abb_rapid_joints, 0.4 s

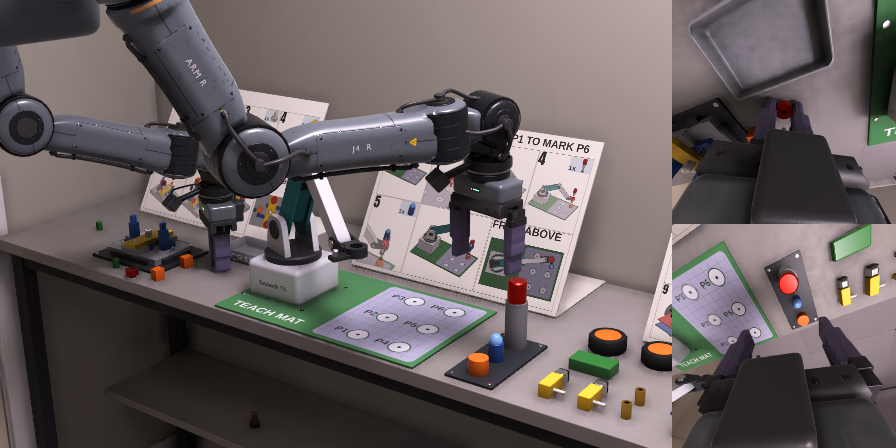R joints 21 6 16 74 -5 -96 -12, 538 -385 163, 0 0 -100, 0 -100 0, 94. L joints 5 -3 -7 72 9 -77 -22, 441 193 15, 0 0 -100, -33 -94 0, 24. Torso joints 607. Base. Camera -559 -1399 732, 59 74 -33, 77 -63 -3
T_ROB_R: MoveAbsJ [21.0,5.6,15.7,74.1,-5.0,-95.8,-11.7], vmax, fine, tool0;
T_ROB_R: g_MoveTo 94.0;
T_ROB_L: MoveAbsJ [4.7,-2.7,-6.8,72.1,9.2,-77.0,-21.5], vmax, fine, tool0;
T_ROB_L: g_MoveTo 23.7;
Set_torso [607.1];
Set_base [0.0,0.0,0.0];

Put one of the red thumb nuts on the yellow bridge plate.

T_ROB_L: MoveAbsJ [3.4,-2.2,-6.4,77.2,11.1,-80.8,-19.9], vmax, fine, tool0;
T_ROB_L: g_MoveTo 0.9;
Set_base [0.1,0.3,0.0];
